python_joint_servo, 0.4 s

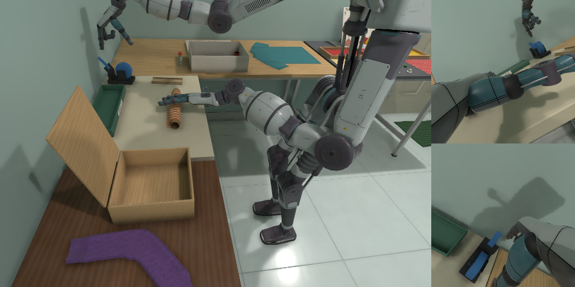R joints 60 26 -11 58 28 -80 -4, 873 -445 961, -18 0 -98, 98 -2 -18, 85, tips 21 -14 152, 22 129 153, 9 55 93. L joints 15 14 -53 105 -44 -59 70, 542 -94 766, 47 -8 -88, -88 -2 -47, 119, tips 155 -9 50, 37 -177 119, 6 -190 125. Torso joints 552. Base. Camera 555 830 1384, -13 -76 -64, -99 12 6
right.servo_j([1.047, 0.452, -0.198, 1.020, 0.491, -1.390, -0.061])
right.gripper.move(0.085)
right.move_thumb(0.021, -0.014, 0.152)
right.move_index(0.022, 0.129, 0.153)
right.move_middle(0.009, 0.055, 0.093)
left.servo_j([0.260, 0.241, -0.924, 1.825, -0.774, -1.023, 1.226])
left.gripper.move(0.119)
left.move_thumb(0.155, -0.009, 0.050)
left.move_index(0.037, -0.177, 0.119)
left.move_middle(0.006, -0.190, 0.125)
torso.move(0.552)
base.move(0.000, 0.000, 0.000)

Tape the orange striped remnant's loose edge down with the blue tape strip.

right.servo_j([1.089, 0.435, -0.209, 0.918, 0.477, -1.331, -0.084])
left.servo_j([0.208, 0.285, -0.936, 1.873, -0.808, -1.030, 1.254])
left.move_index(0.038, -0.178, 0.119)
